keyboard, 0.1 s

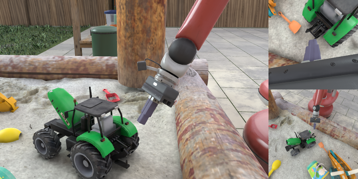R 24 335 632, -50 83 -23, -41 1 91, 0. Camera 514, 0 36 93, 100 0 0

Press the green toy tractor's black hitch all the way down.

> a7 f9 s2 i1 e2 l1
